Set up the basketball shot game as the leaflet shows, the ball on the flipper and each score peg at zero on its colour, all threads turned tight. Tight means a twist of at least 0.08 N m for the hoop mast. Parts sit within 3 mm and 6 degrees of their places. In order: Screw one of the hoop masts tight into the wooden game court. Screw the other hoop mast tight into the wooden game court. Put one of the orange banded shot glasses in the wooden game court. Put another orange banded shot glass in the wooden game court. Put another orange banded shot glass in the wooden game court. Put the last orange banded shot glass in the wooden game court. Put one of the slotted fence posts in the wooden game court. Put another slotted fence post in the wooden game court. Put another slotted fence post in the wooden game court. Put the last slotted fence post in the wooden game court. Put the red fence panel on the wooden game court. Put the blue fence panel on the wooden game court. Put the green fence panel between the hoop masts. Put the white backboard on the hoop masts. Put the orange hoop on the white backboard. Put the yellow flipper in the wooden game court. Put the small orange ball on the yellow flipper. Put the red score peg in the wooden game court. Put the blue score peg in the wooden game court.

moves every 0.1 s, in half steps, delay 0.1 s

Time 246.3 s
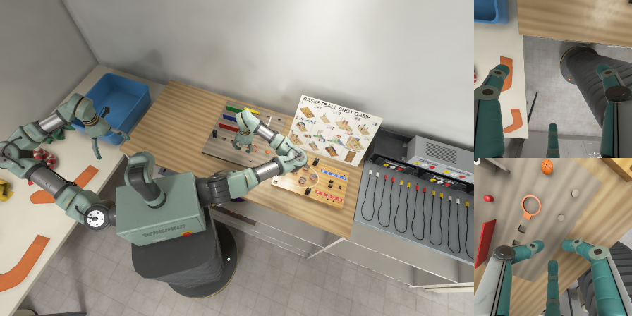C561 R511786428500600500464500407035t500475646i522512646m478512646e566743383 L361737404500600500597500523142t500582647i571459647m429459647e307691360

R396500599e410496623
R397500598e409482612
R397500598e406478602
R397502598e401474596
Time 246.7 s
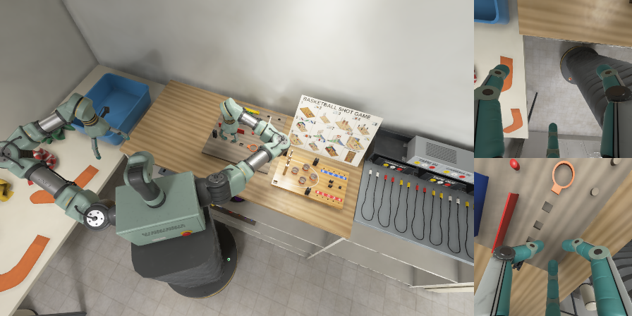C561 R493786445500600499464499407035t500475646i522512646m478512646e550745404 L360737405500600500597500523142t500582647i571459647m429459647e307691360

R401504596501498502500e396480587
R410512587
R427522572
R455530543
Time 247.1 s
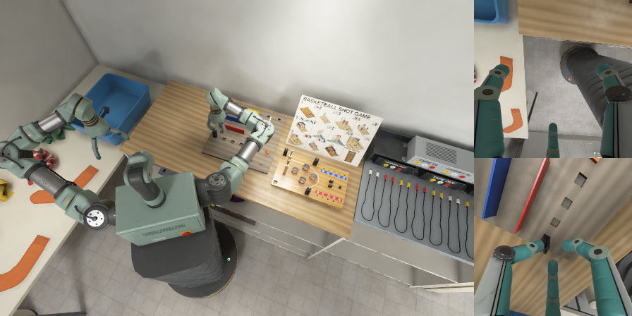C561 R474789462500600499465499406035t500475646i522512646m478512646e530742421 L360737405500600500597500523142t500582647i571459647m429459647e307691360

R480532517
R496524502
R501512497
hold
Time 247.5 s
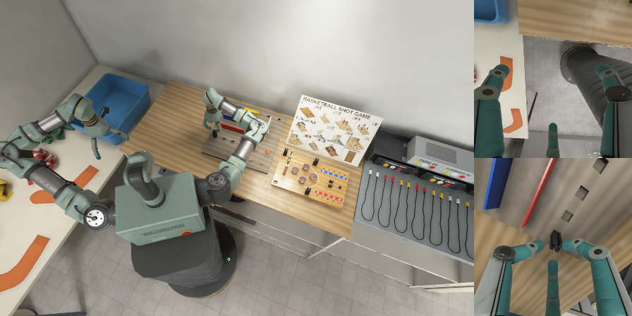C561 R472793465500600499465499406035t500475646i522512646m478512646e527744422 L360737404500600500597500523142t500582647i571459647m429459647e307691360

R499500498
hold
hold
hold
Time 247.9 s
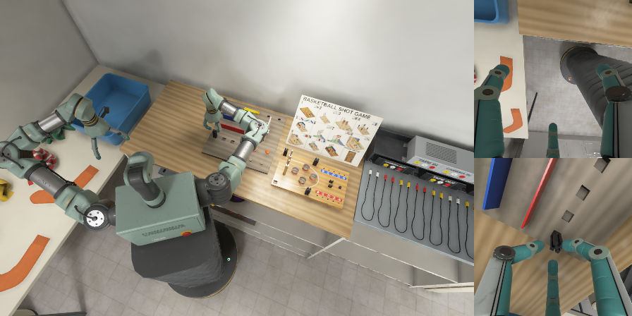C561 R472794465500600499465499406035t500475646i522512646m478512646e527745422 L360737404500600500597500523142t500582647i571459647m429459647e307691360

hold
hold
R503498496
R503498496
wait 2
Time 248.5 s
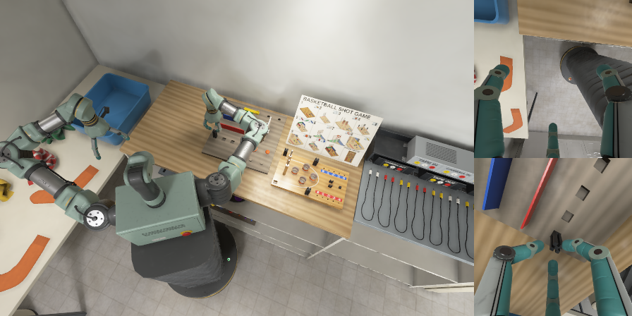C561 R472794465500600499465499406035t500475646i522512646m478512646e527745422 L360737404500600500597500523142t500582647i571459647m429459647e307691360

R501508497
R501522497
R501540497
R499550498502500499500
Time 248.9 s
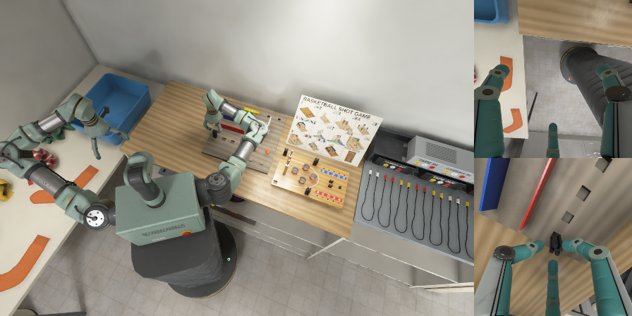C561 R472796465500600499465499406035t500475646i522512646m478512646e527746421 L360737404500600500597500523142t500582647i571459647m429459647e307691360

R499552498e495518498
R501544497e496516497
R501526497
hold
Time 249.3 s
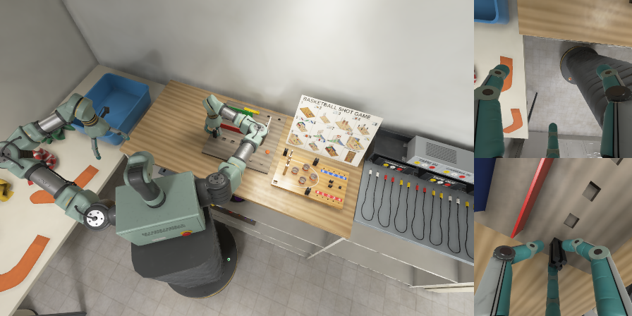C561 R472805465500600500465500406035t500475646i522512646m478512646e527750420 L360737404500600500597500523142t500582647i571459647m429459647e307691360

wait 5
R499498498
hold
hold
Rt500507500i493497500m507496500
Rt500511500i490495500m510494500
Ri490495500m510494500
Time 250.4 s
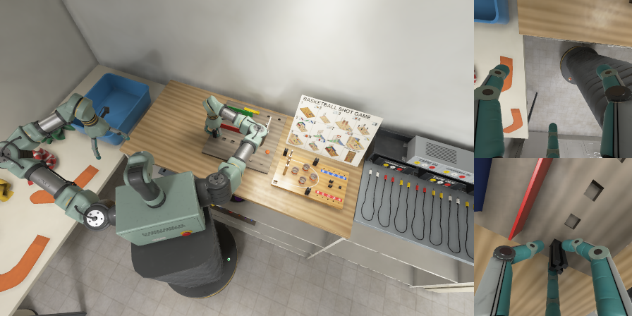C561 R472806465500600500465500406029t500478646i520511646m480511647e527750420 L360737404500600500597500523142t500582647i571459647m429459647e307691360

Rt500501500i498499499m502499499
Rt500500499i495498497m505498497
Rt500503497i491496494m510496494
Rt500507496i487494493m513494493
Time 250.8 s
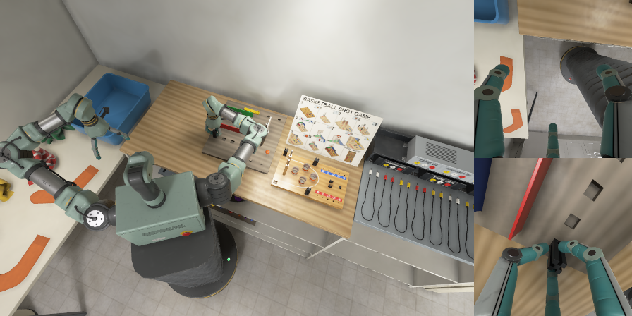C561 R472806465500600500465500406020t500483646i517509646m484508647e527750420 L360737404500600500597500523142t500582647i571459647m429459647e307691360

hold
hold
hold
R502492499
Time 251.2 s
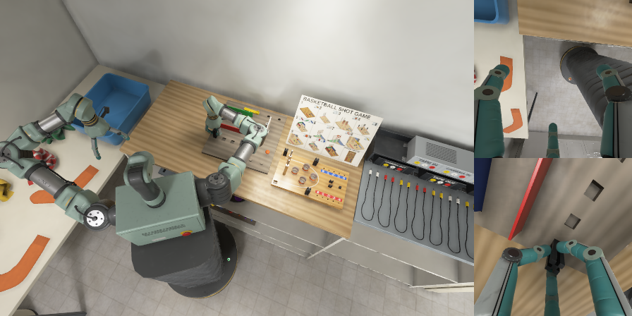C561 R472806465500600500465500406014t500488643i516506645m485506645e527750420 L360737404500600500597500523142t500582647i571459647m429459647e307691360

R502482499
R502474499
R499468498
R499472498
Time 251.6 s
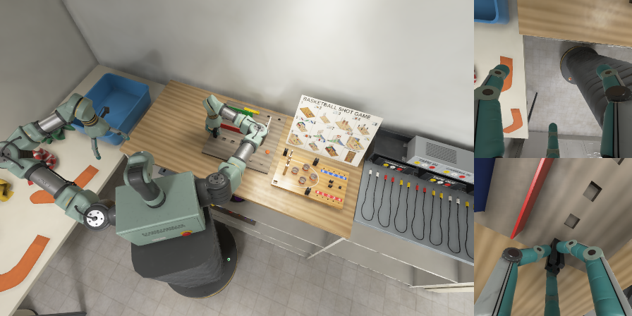C561 R472803465500600500465500406014t500488643i516506645m485505645e527748421 L360737404500600500597500523142t500582647i571459647m429459647e307691360

hold
hold
R500496496
hold
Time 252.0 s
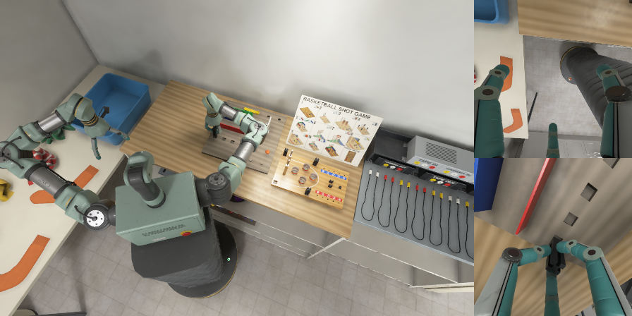C561 R472801465500600500465500406014t500488643i516506645m485505645e527747421 L360737404500600500597500523142t500582647i571459647m429459647e307691360

hold
R511488487
R526480476m513497494
R550478454
R568482436
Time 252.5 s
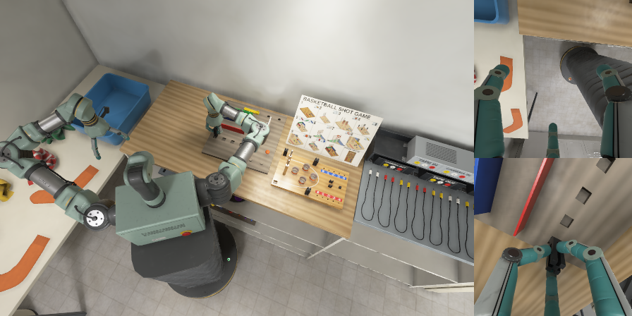C561 R475798462500600500465500406014t500488643i516506645m485505645e531746419 L360737405500600500597500523142t500582647i571459647m429459647e307691360

R588486417
R596486408m513498494
R601486403
R603486402500502500500
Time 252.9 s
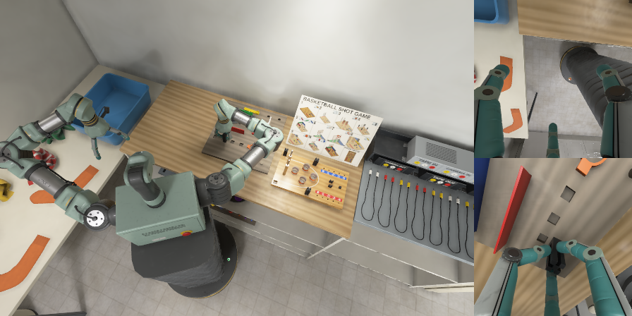C561 R489797450500600501465501406014t500488643i516506645m485505645e544745410 L360737404500600500597500523142t500582647i571459647m429459647e307691360

R603486402
R603486404i487498494
R602484405
R603486402
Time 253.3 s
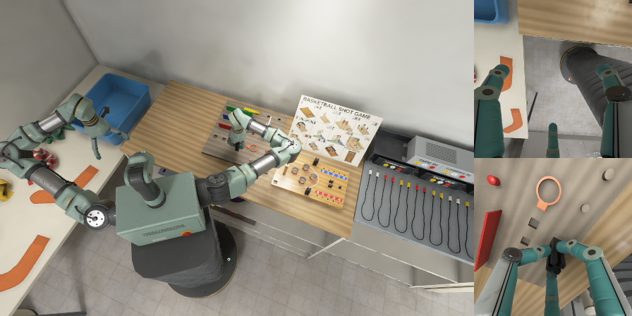C561 R507795434500600501464501407014t500488643i516506645m485506645e561739393 L360737404500600500597500523142t500582647i571459647m429459647e307691360

R601484403t500501500
R603486402
R601484403502500499500
R603486402
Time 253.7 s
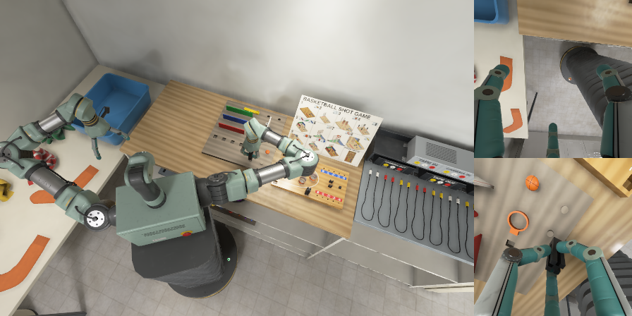C561 R527793416500600501464501407014t500488643i516506645m485506645e574723365 L360737404500600500597500523142t500582647i571459647m429459647e307691360

R600484401
R601486403500502500500e498418366
R601486403e489430369
R598492407e482444381
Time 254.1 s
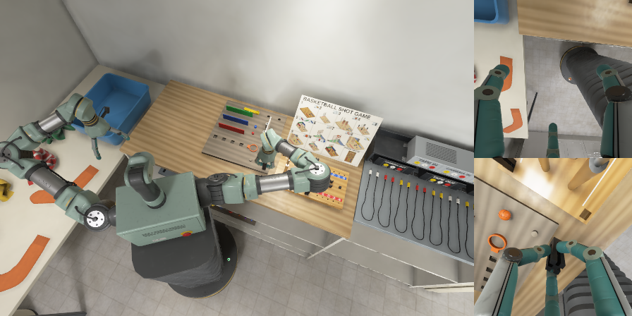C561 R542791402500600502464502407014t500488643i516506645m485506645e576710347 L360737404500600500597500523142t500582647i571459647m429459647e307691360

R583516421e483464414
R559542440e491490453
R533554467
R512548485
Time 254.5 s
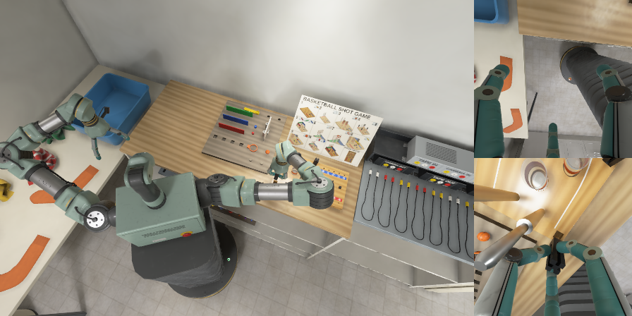C561 R556796390500600502464502407014t500488643i516506645m485506645e573703329 L360737404500600500597500523142t500582647i571459647m429459647e307691360

R503530496
R499516498
hold
Ri487499494
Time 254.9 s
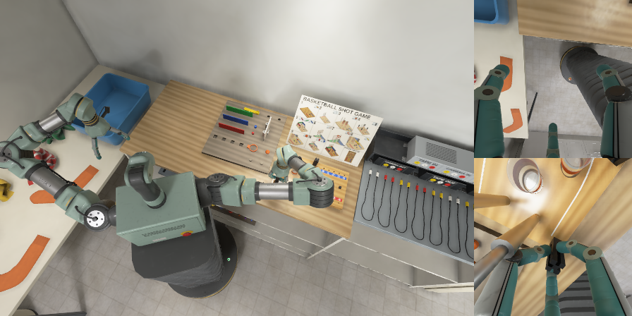C561 R557800390500600502464501407014t500488643i516506645m485506645e574705331 L360737405500600500597500523142t500582647i571459647m429459647e307691360

hold
hold
hold
hold
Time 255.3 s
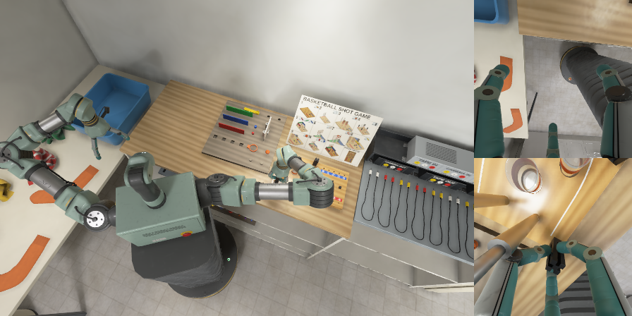C561 R557801389500600502463502407014t500488643i516506645m485506645e574705331 L360737404500600500597500523142t500582647i571459647m429459647e307691360

hold
R496496497
hold
hold
hold
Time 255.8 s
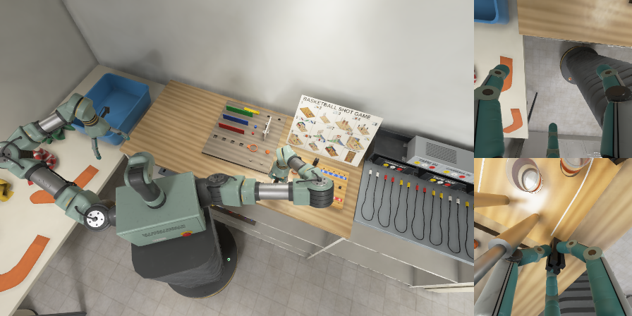C561 R557800389500600502464502407014t500488643i516506645m485506645e574705331 L360737404500600500597500523142t500582647i571459647m429459647e307691360

R494498496502500499500i487498495m513498494
R491500496504500498500
R488502495
R490504494504500498500
R493508495i487498494
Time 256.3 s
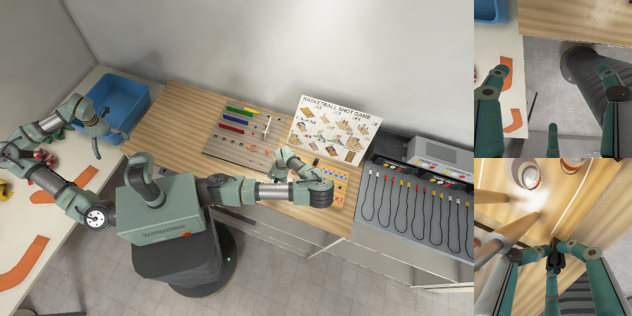C561 R556801389501600503463503407014t500488643i516506645m485506645e574705331 L360737405500600500597500523142t500582647i571459647m429459647e307691360

R496510497
hold
R499502498
hold
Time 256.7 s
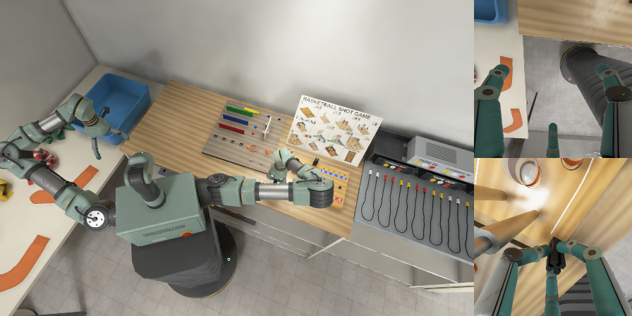C561 R555803389501600504464504407014t500488643i516506645m485506645e574705331 L360737404500600500597500523142t500582647i571459647m429459647e307691360

hold
Rm513499494
hold
R499504498
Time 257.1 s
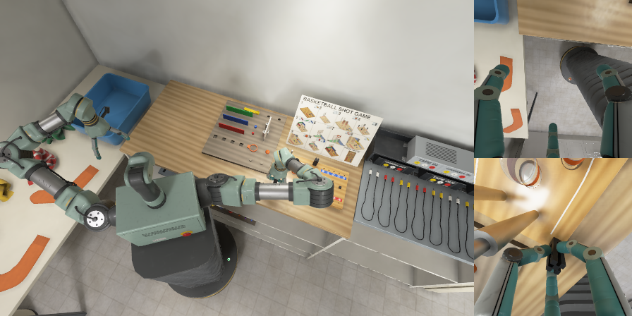C561 R555803389501600504464504407014t500488643i516506645m485506645e574705331 L360737404500600500597500523142t500582647i571459647m429459647e307691360

R499510498
R499516498
R499514498
hold
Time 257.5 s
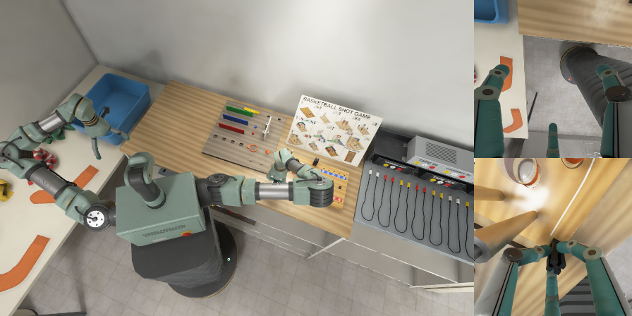C561 R555805389501600504464504407014t500488643i516506645m485506645e574706332 L360737404500600500597500523142t500582647i571459647m429459647e307691360

hold
hold
Ri490498496m510498496
Ri496500499m503500499
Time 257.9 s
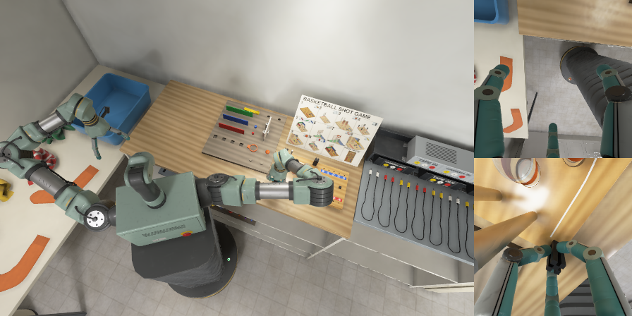C561 R555806389501600504464504407014t500488643i516506645m485506645e575707332 L360737404500600500597500523142t500582647i571459647m429459647e307691360

Rt500499500i501500500m499500500
Rt500498500i502501500m498501500
Rt500496500i503502500m498502500
Rt500496500i503502500m497502500
Rm498502500
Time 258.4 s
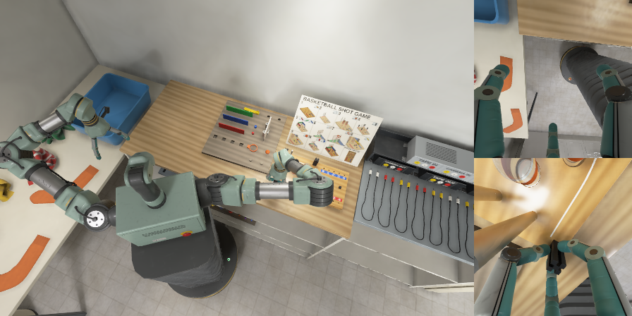C561 R555806389501600504464504407019t500486643i518507645m483507645e575707332 L360737404500600500597500523142t500582647i571459647m429459647e307691360

Rt500496501i501502500m498502500
Rt500494502i501502501m498503501
Rt500494503i501503501m498503501
Rt500495502
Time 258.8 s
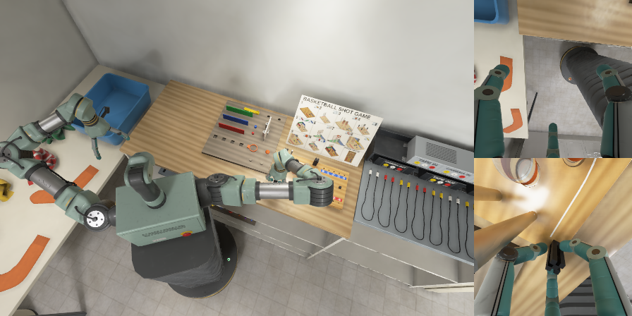C561 R555806389501600504464504407028t500479645i520510646m480510646e575707332 L360737404500600500597500523142t500582647i571459647m429459647e307691360

Rm499502501
R499494498
R498480496i501501500
R498460496t500499501
R498436496
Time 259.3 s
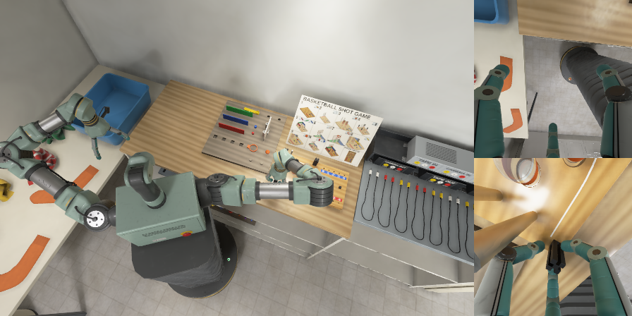C561 R555805389501600504464504407032t500476646i521512646m479512647e574706331 L360737405500600500597500523142t500582647i571459647m429459647e307691360

R497416499
R491398509e487470475
R479394524
R459418555
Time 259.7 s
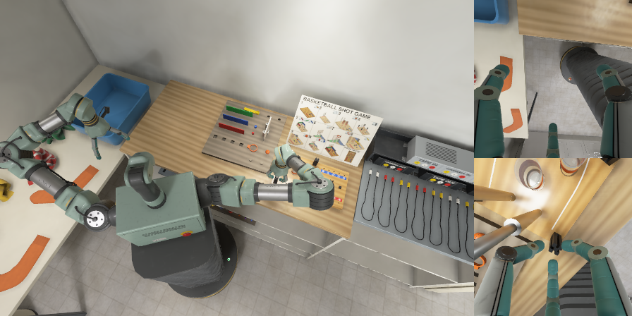C561 R555791390501600504464504407033t500476647i521512646m479512647e572700327 L360737404500600500597500523142t500582647i571459647m429459647e307691360

R439454583498500501500
R426488606
R423506612
R423512612
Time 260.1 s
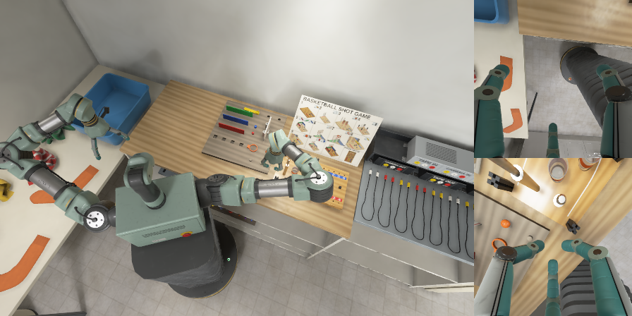C561 R546783401501600503464503407033t500476647i522512646m479512647e574703338 L360737404500600500597500523142t500582647i571459647m429459647e307691360

R421512608500498500500
R421512608
R418512607498498501500
R419512609e454626643
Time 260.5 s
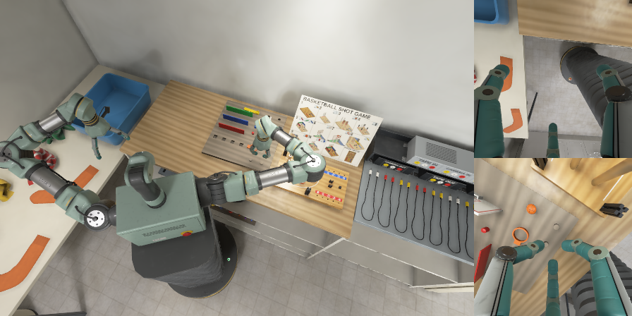C561 R531785422501600502465503407033t500476647i522512646m479512647e573724369 L360737405500600500597500523142t500582647i571459647m429459647e307691360

R419512609e437610640
R420512611500500500500e428582631
R420512611
R421512608500498500500
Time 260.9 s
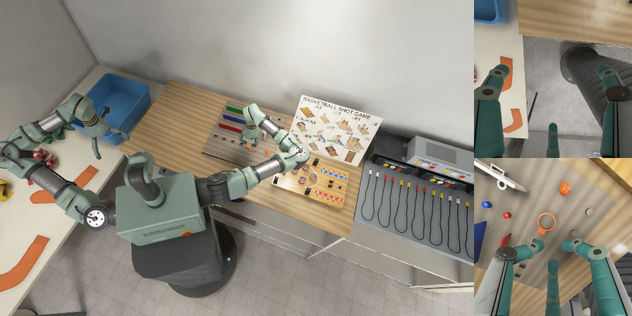C561 R518788441500600501464501407033t500476647i522512646m479512647e562740391 L360737405500600500597500523142t500582647i571459647m429459647e307691360

R421510608
R423510607500498500500
R423512605e404506597
R431520594e410502582
